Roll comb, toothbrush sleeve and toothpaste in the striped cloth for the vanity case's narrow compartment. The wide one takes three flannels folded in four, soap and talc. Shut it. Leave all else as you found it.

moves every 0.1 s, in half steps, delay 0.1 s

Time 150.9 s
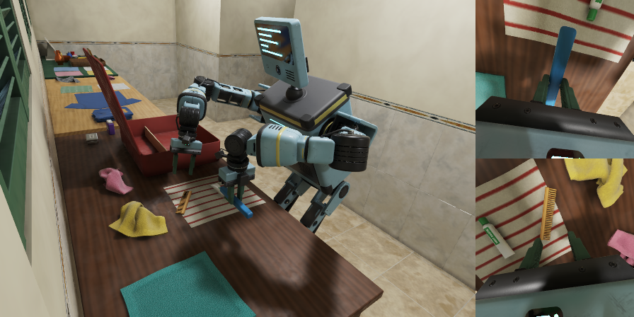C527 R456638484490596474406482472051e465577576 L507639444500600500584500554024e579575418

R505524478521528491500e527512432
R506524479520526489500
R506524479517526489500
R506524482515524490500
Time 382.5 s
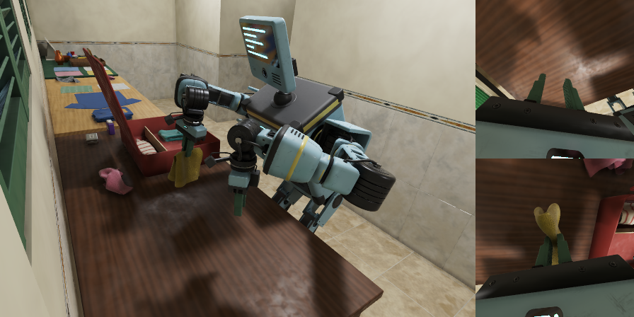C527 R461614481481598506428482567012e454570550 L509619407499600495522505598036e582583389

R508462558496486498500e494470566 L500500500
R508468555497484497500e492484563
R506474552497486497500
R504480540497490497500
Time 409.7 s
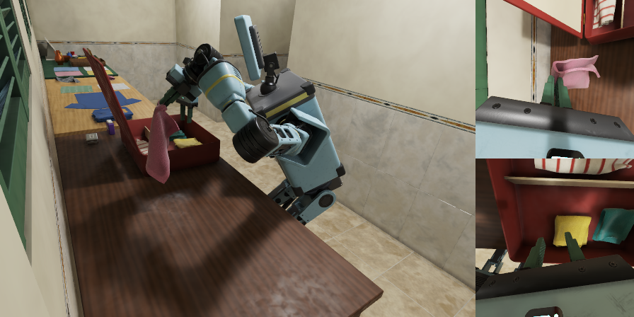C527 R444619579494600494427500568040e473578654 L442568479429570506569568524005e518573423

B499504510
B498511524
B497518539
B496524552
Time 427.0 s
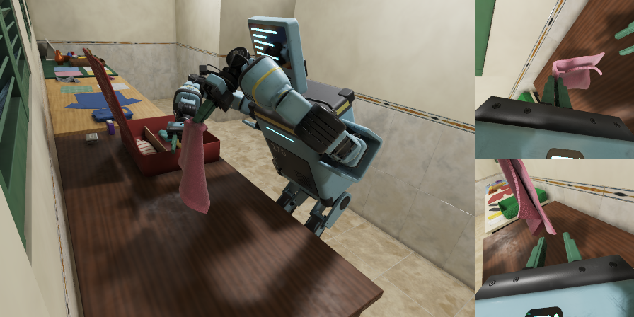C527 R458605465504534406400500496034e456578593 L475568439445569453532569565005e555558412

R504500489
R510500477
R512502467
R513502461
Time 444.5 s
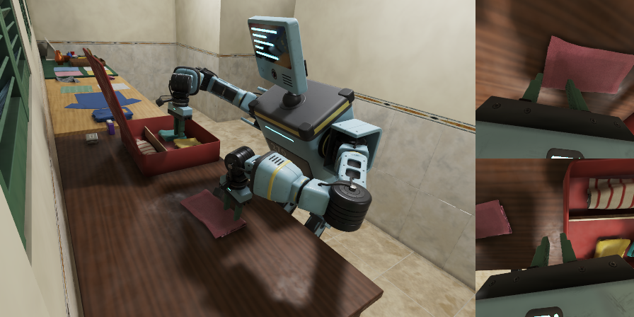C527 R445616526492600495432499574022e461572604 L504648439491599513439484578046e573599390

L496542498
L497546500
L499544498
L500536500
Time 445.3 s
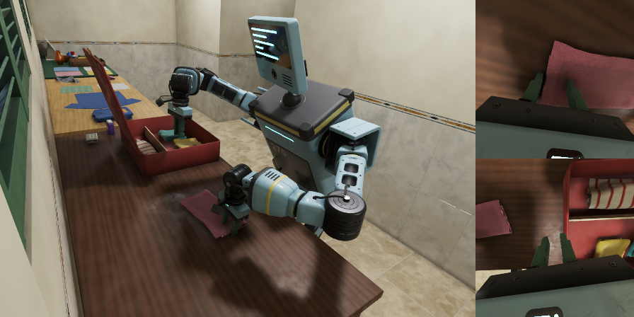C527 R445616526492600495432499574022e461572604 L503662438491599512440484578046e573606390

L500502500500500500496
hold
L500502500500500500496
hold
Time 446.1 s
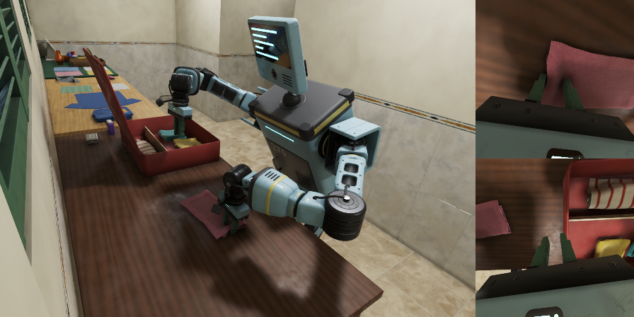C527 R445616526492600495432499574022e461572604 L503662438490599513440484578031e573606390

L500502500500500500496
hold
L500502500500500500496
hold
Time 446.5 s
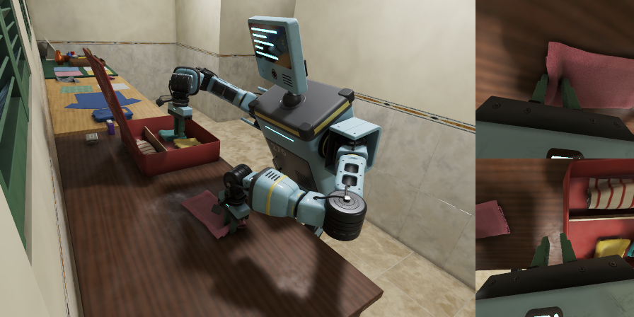C527 R445616526492600495432499574022e461572604 L503662438490599513440484578023e574606390

L502502499499500498496
hold
L500502500500500500496
hold
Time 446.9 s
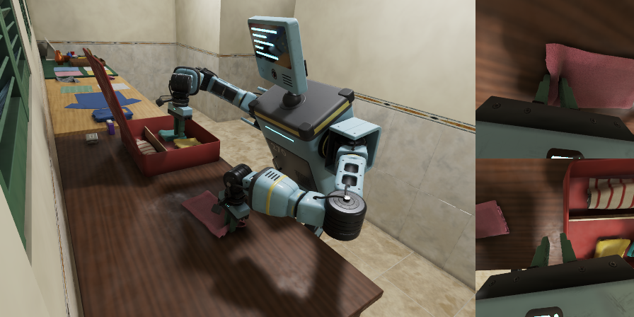C527 R445616526492600495432499574022e461572604 L503662438490599513440484578017e573606390

L502504499500500500496
hold
L500504500499500498496
hold
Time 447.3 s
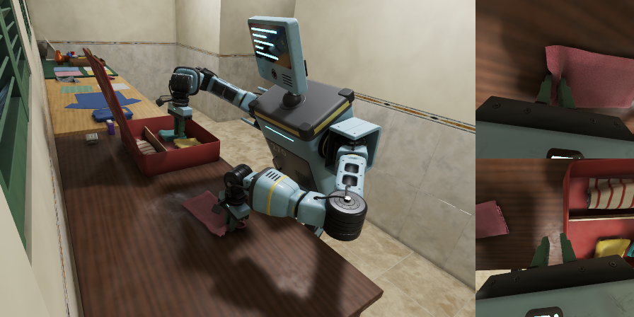C527 R445616526492600495432499574022e461572604 L503662438490599513440484578013e574606390

hold
hold
L500492500500500500495
L498478501501500502504e503486497
L497466503501500502504e499478498
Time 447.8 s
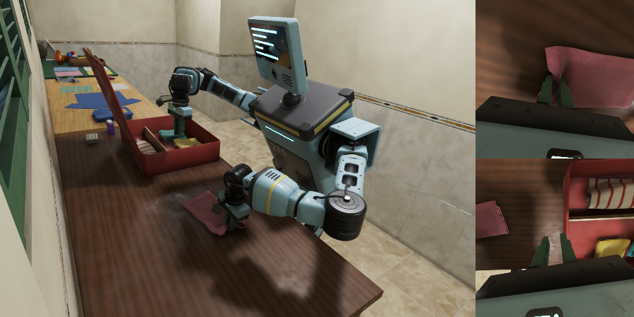C527 R445616526492600495432499574022e461572604 L503661439490599513440484578011e574606390

L493458508e494478499
L490456513e485480504
L487458516499498498504e478478508
L484464518496498495500
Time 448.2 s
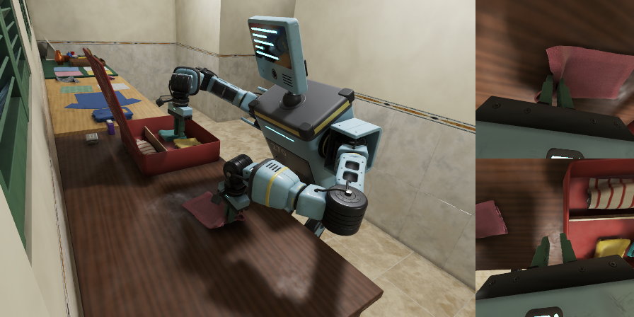C527 R445616526492600495432498574022e461571604 L502653440489599513440483578010e572601390

L479468522493500495500
L476472527493500495500
L476478530493500495500
L474482531493500495500
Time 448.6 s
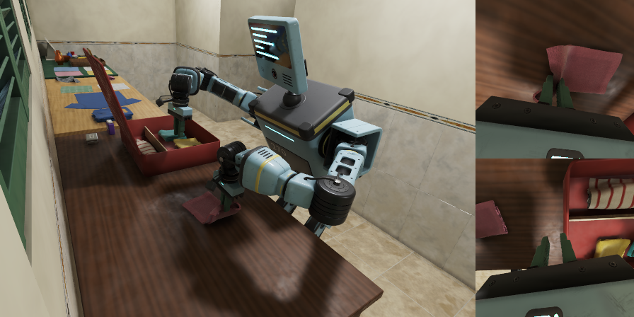C527 R445616526492600495432498574022e461571604 L497646445492599510439488578009e564597394

L474484531492500493500
L472488533492500493500
L472492533491500495500
L472498533491500495500
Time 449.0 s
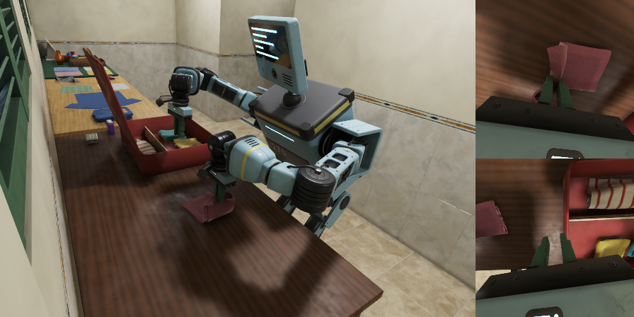C527 R445616526492600495432498574022e461571604 L492642452497600505439495579009e553594401

L472502533492500493500e456490538
L472508533492500493500e459492538
L474512531492500493500e460498540
L474516531492500493500e463502540
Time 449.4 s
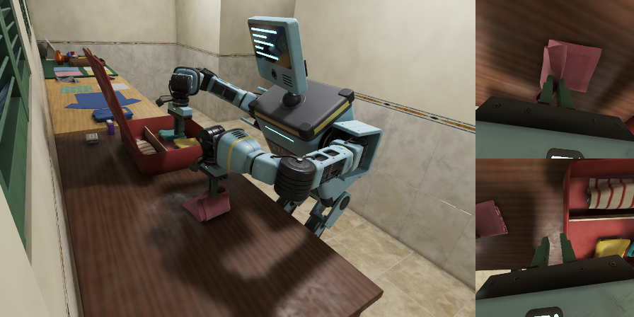C527 R445616526492600495432498574022e461572604 L486643460501600498438502579009e543592410

L474520529492502496500e466502541
L476524527492502496500e467504542
L479528528493500495500
L480530526493500495500
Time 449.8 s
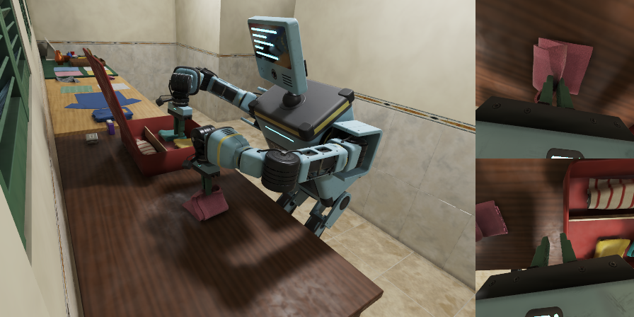C527 R445616526492600495432498574022e461571604 L481647466505600492439509579009e535592419

L479528525493500495500
L480528524495500497500
L484526521
L489522514
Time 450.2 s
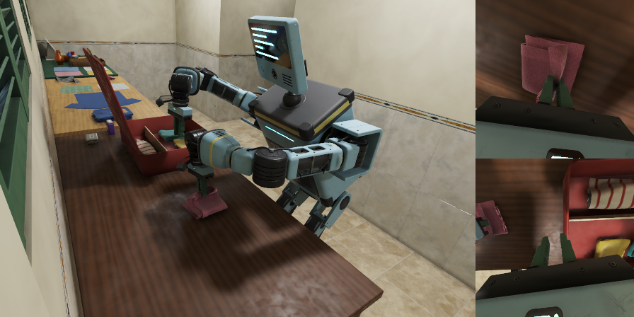C527 R445616526492600495432498574022e461572604 L476653472509599488439515578009e530596428

L492518509
L495510504
hold
hold
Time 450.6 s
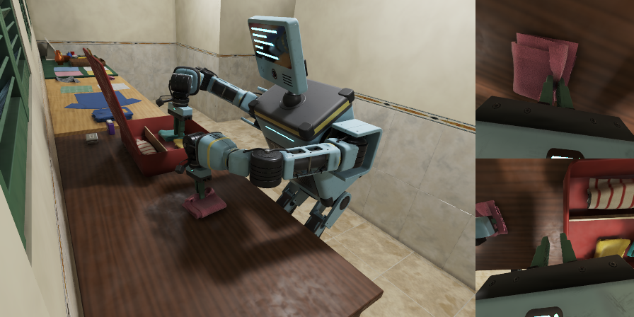C527 R445616526492600495432498574022e461572604 L474657474509599488439515578009e528598431

hold
L500500500499500498527
hold
hold
L500500500
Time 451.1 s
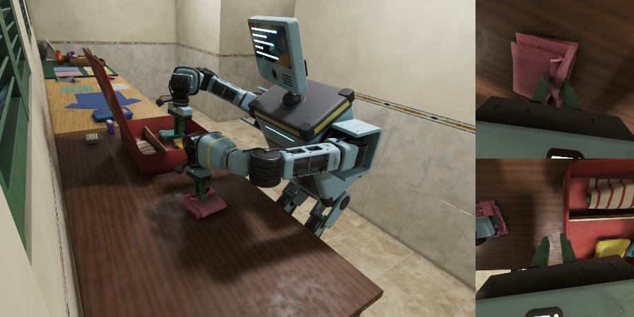C527 R445616526492600495432499574022e461572604 L474657474510599487440516578033e528598432

hold
hold
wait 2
R500500500500500500520 L487496516508500507500
R497500500 L474488531514500511500
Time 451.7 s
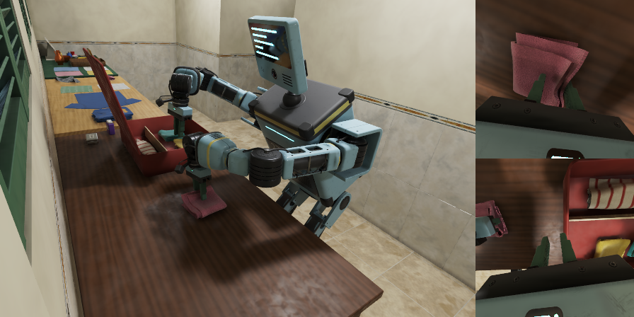C527 R445616526492600495432499574023e461572604 L474657475509599488439515578036e528598432

L471468537521500516500
R499500498 L476450530522500518500e509482482
R501500494 L494434505519502513500
R502500493 L513428481512506508500
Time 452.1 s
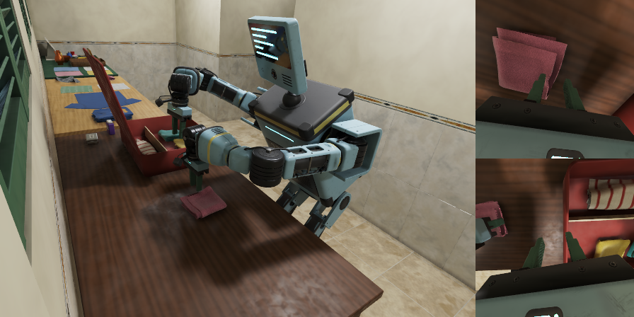C527 R445616526493600495432499574042e461572604 L469649482498600503439496579036e528596430

R505500491 L528430462507508505500
R509502485 L536440453503510500500
R515504477503502500500 L541452443500512500500
R520506471 L548462438500514500500e549482443
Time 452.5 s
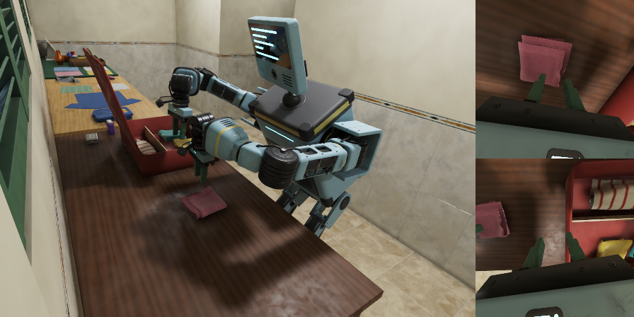C527 R446616523492600495433498574042e461571602 L475634473495600507445491583036e535591420

R524508465506502501500 L552470437502516499500e553482444
R527510463506502501500 L554474436500516497500
R529510456504502502500 L554478436499516498500
R530516455506502501500 L555482437500516500500
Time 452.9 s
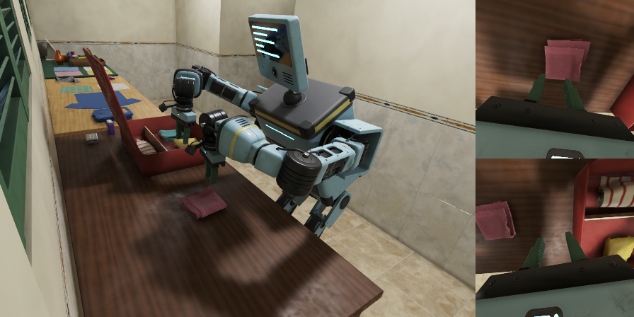C527 R452618515492600499434495575042e459568594 L486628459496600508455491589036e546587408

R532512451506502501500 L558478438500518500500
R535516448506502501500 L559480439499520498500
R540520442507502502500 L560482441496520498500
R542524435507502502500e506492415 L560482444493520501500
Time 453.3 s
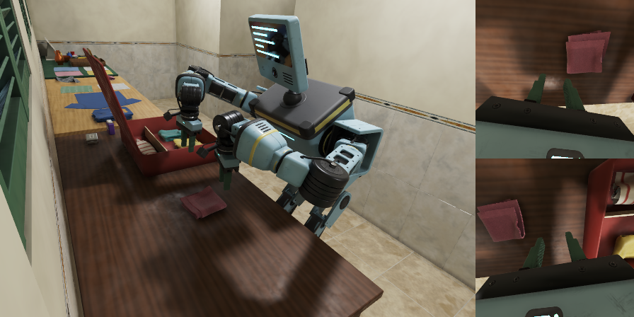C527 R459622504491600504435491576042e457566580 L498623445497600507468492594036e559588397

R543528432508502501500e511494412 L561484448492520499500e564490471
R541528433508502501500e512500410 L561486451492520499500
R541528433506502501500e515502413 L561486451491520502500
R542534435504502502500 L560492454494518502500
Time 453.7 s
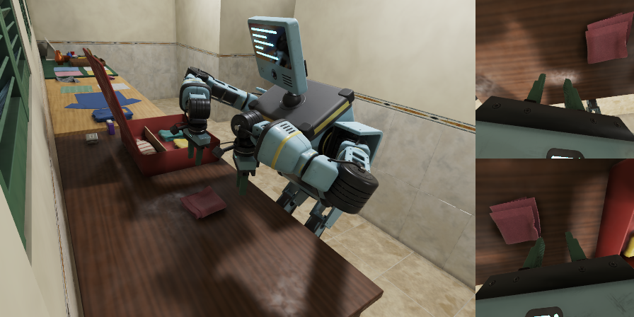C527 R468627489490599511437486576042e459565561 L512620433496600502483498598036e573586391

R544534433505502503500 L559492452497518503500
R542534435505502503500 L561494451500520503500
R541536436504502505500 L562496452500520503500
R542538438504500505500 L560494454500520503500
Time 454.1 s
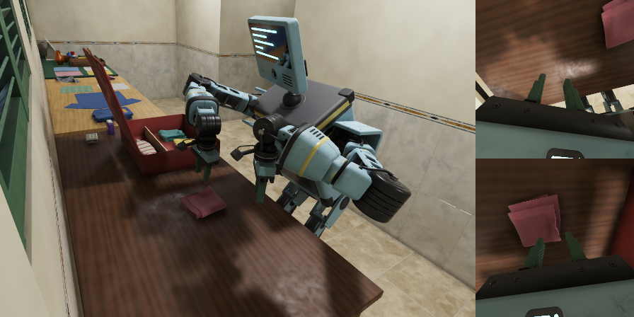C527 R476635474488598515438481576042e463568542 L525618422493600500497500600036e589587386

R539536443504500505500e537520429 L554496459501518502500
R535536451503502503500e536518437 L549498463501516502500
R525528461503502503500e529518453 L539498469501512502500
R519522472e522514467 L526498479500508500500
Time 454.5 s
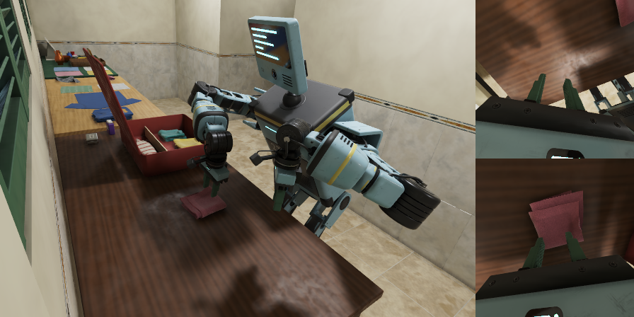C527 R484643462486597518440477576042e471573526 L536617413491600501510500599036e606590384

R510512484 L515500490500504500500
R503502495500500500500
L500500500
hold
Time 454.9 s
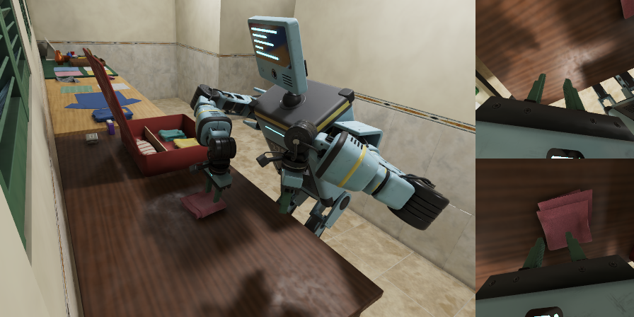C527 R486645459485597519440476576042e474575521 L539617411491600501513500599036e611591385

R498502501
R499510498504500502500
R499518498507502505500
R500528497508502507500
R497534497509502508500
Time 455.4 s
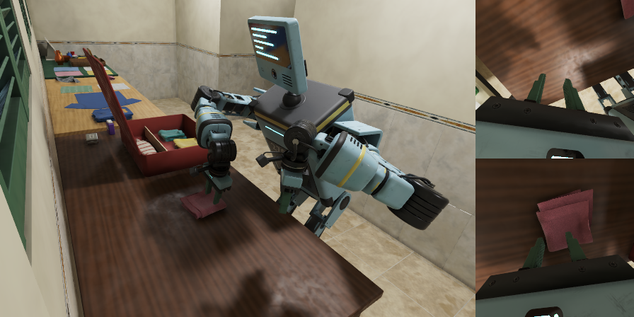C527 R486647459484596522441473576042e475576519 L539617411491600501513500599036e611591385

R497538497509502508500
R500536500507502505500
R501534502505500503500
R498530501504500505500
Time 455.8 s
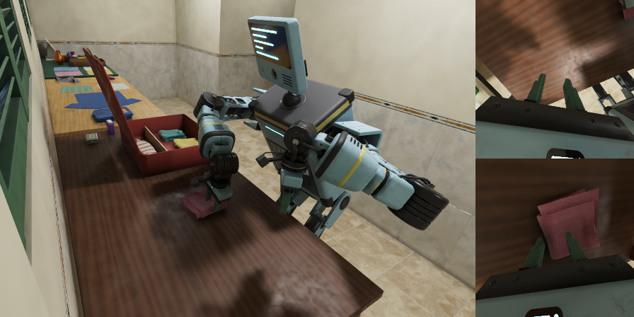C527 R486655459479594528444465575042e478581515 L539617411491600501513500599036e611591385

R498524501
R500518500
R500510500
R500504500
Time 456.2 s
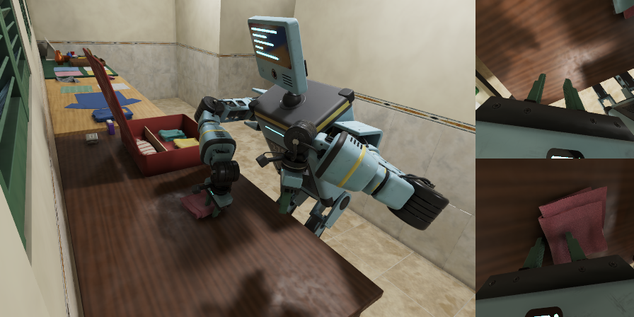C527 R485660459477593530444463574042e479585513 L539617411491600501513500599036e611591385

hold
hold
R500504500502500499495
hold
R500502500500500500495
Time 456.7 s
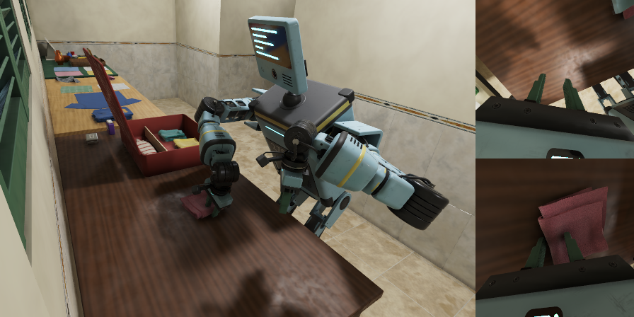C527 R485660459478593530444463574037e479585513 L539617411491600501513500599036e611591385

R500502500
R500500500500500500495
hold
R500500500500500500495
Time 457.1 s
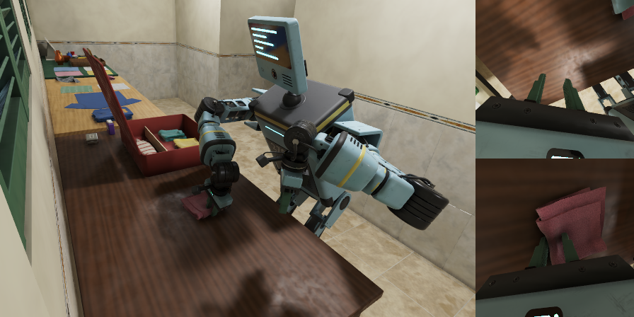C527 R485661459478593530444462574027e479585513 L539617411491600501513500599036e611591385

hold
R500502500500500500495
hold
R500502500500500500495
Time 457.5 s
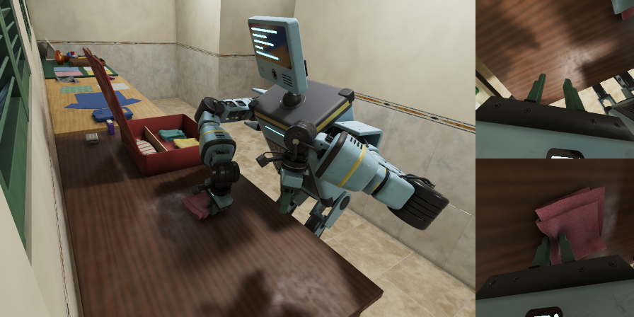C527 R486660459477593530444462574019e479585513 L539617411491600501513500599036e611591385

Re503494497
R498502501500500500495
hold
R498504501500500500496
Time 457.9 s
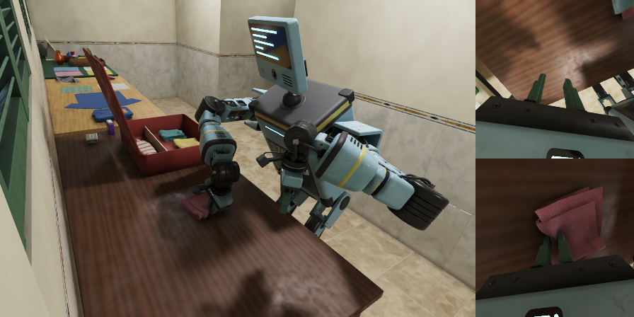C527 R486660459477593530445462574013e480584513 L539617411491600501513500599036e611591385

hold
R498504501500500500496
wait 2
R497486503499500498492
R495466504497500497500
R493448508495502494496
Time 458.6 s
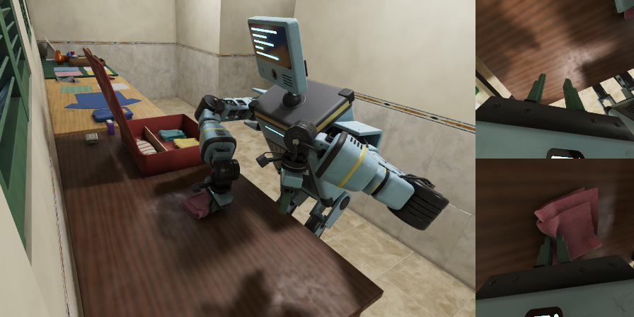C527 R485658459478593529444463574009e479583513 L539617411491600501513500599036e611591385

R493434511493506495500
R490430516492512496500e482454532
R490430519493518498500
R488432523492524499500
